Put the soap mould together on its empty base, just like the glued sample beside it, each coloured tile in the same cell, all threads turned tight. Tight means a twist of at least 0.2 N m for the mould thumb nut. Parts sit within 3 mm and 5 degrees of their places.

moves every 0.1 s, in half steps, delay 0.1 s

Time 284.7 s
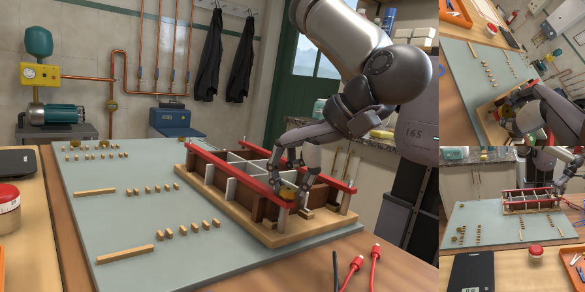C514 R529538354500600500430500571018t511524604i520555605m506554605r492536547e540465408

R501500499500632503500t505520493m499491497e527520446
R501498499500632503500
R500498497499632501500
R499500499499632501500
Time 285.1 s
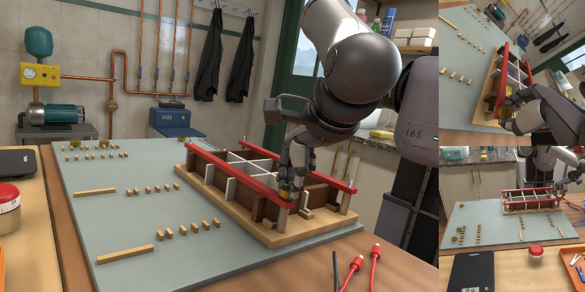C514 R530538353499600501505499600018t512524604i520555605m506554605r492536547e545470398

R497500500499632501500
R499500501500632500500t504519494m499492497
R499500501500634500500e453520564
R499500501500634500500e442526594
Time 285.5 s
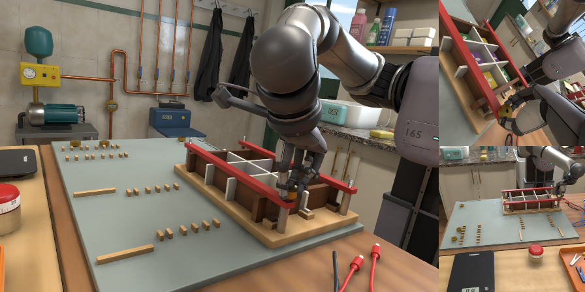C514 R529538353499600501577500564018t513524604i520555605m505553605r492536547e540476400

R500500503499634501500e437532615
R500498503499634501500t503518494i498491497m500493497e448520627
R500498503499634501500
R500498503499634501500
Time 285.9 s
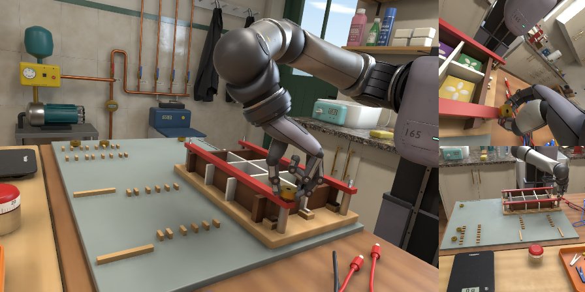C514 R529538353499600501599501486018t513524604i520555605m505553605r492536547e530480418

R500500503497632503500t503520493i499489497m500492497
R503498503497630503500t503521493
R503498503496596501500m500491497
Ri498488496m500491496
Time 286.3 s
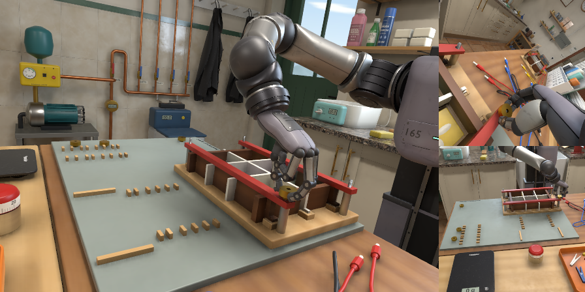C514 R528538353499600502558502419018t513524604i520556605m505554605r492536547e529474437

R504498502497516500500
Rt504519493i498489496
hold
Rt503516495i499491497m499493497
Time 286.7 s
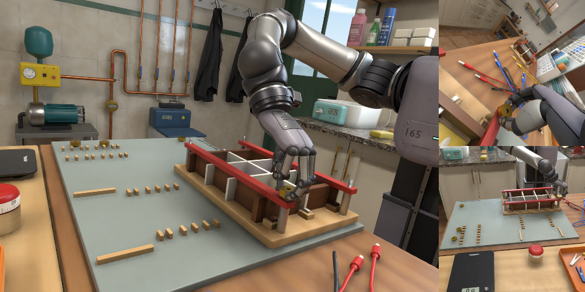C514 R528538353501600500546500411018t513524604i520556605m506554605r492536547e530471441

R504498502500496503500t501507498i499496499m500497499
R504498502500492503500t499499500i500500501m500501500
R504498499500478503500t500498500i500501500m501502500
R504500499500462500500t500497500i500502500m500503500
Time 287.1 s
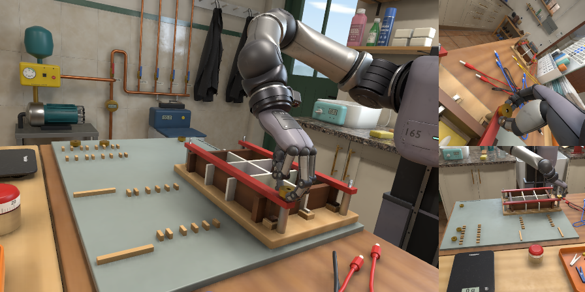C514 R528538354500600501548500413021t513523604i520557606m505555605r492536547e530471441

R503500500500432500500t500496500i500503500m500503500
R503500500500402500500i500503500m500503500
R501498499500380500500
R503498497500372500500
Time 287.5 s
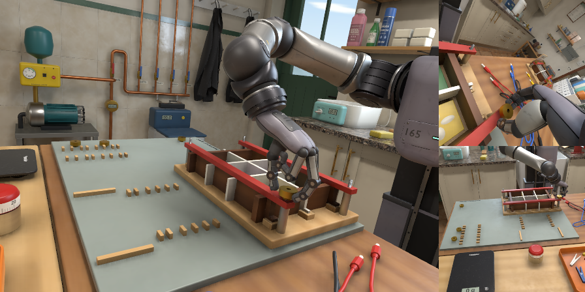C514 R528538354499600501582501443028t513519604i520560606m505559605r492536547e528477435

R504498499500372500500i500499500m500501500r500499501
R504500499501372499500i500499500r500499504
R504498499503372500500r500499504
R504498499501370501500r500499505
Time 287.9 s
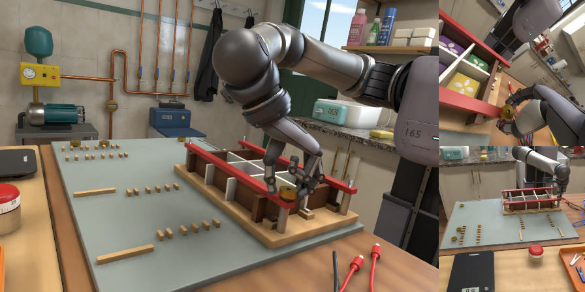C514 R528538354500600500598500519029t513519604i520560606m506560605r492535549e530482416

R504498499501370501500r500499504
R503498500501372501500r500499504e540474440
R503498500501372501500e547444453
R503496500501372501500e549424467
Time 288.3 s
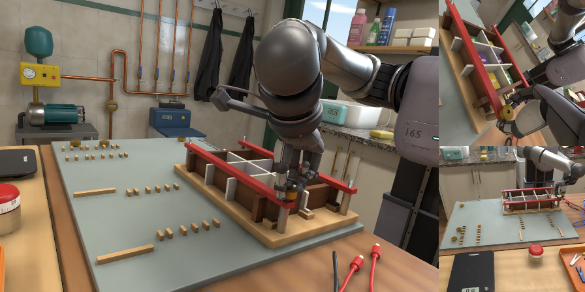C514 R529538353500600500555500584029t513519604i520560606m506560605r492533554e537482402

R501496501501372501500e540426485
R501496501501372501500
R500498503501372499500
R501498501501372499500
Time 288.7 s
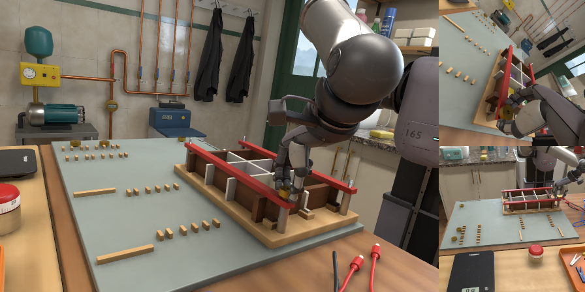C514 R529538353499600500478500597029t513519604i520560606m506560605r492533555e544470399

R503498500501372499500
R504498499500372500500
R503498500500372500500
R503498500500372500500
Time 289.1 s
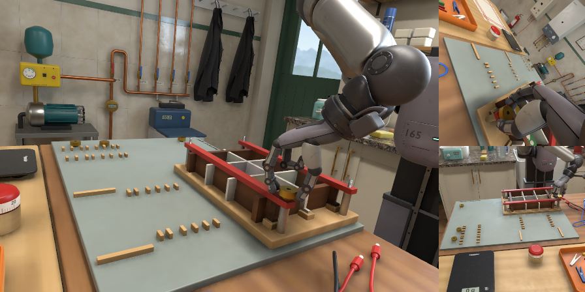C514 R529538353500600501414499551029t513519604i520560606m506560605r492533555e544462407

R501500501501372499500
R503500500501372499500
R503498500500372500500
R504498502499374499500
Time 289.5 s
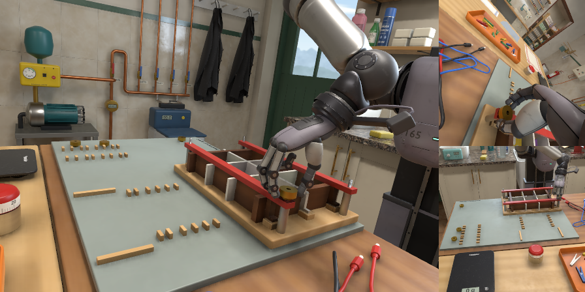C514 R529538353500600501403500474029t513519604i520560606m506560605r492533555e539458422

R503498500499378499500
R501500501501382499500e489512574
R500498500500408500500e500498543
R499496499497448500500
